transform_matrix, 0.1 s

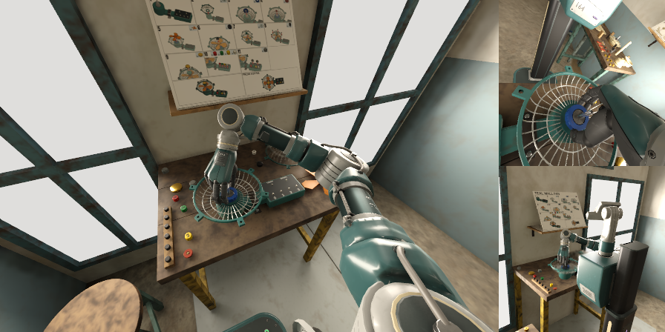R 411 -82 95, 0 1 -100, -76 65 0, 48, tips 14 16 124, 24 79 125, 6 78 125, -10 40 66, -21 39 59. Base. Head -21 43. Camera 70 -31 497, 71 -26 -66, -36 -93 -2
matrix: -0.646 -0.764 0.002 0.411 -0.764 0.646 0.006 -0.082 -0.006 0.003 -1.000 0.095; gripper: 0.048; thumb: 0.014 0.016 0.124; index: 0.024 0.079 0.125; middle: 0.006 0.078 0.125; ring: -0.010 0.040 0.066; little: -0.021 0.039 0.059
base: 0.000 0.000 0.000
head: -0.364 0.759

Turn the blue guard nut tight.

matrix: -0.926 -0.379 -0.001 0.411 -0.379 0.926 -0.001 -0.083 0.001 -0.001 -1.000 0.095; gripper: 0.032; thumb: 0.016 0.024 0.124; index: 0.023 0.074 0.125; middle: 0.006 0.075 0.125; ring: -0.010 0.040 0.064; little: -0.021 0.039 0.058
